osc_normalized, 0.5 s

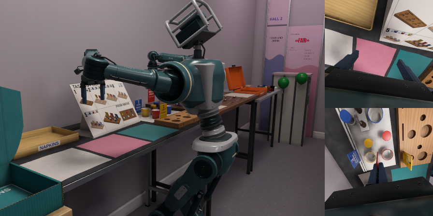R 467 -279 1040, 1 1 -100, -100 5 0, 3. L 452 268 1043, 0 0 -100, 0 -100 0, 110. Base. Camera -527 1252 1263, 51 -84 -19, -86 -52 0

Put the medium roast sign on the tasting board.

[-0.378, -0.183, -0.024, -0.007, 0.003, -0.014, 0.94, 0.000, 0.000, 0.000, 0.000, 0.000, 0.000, -1.00, 0.000, 0.000, 0.000]
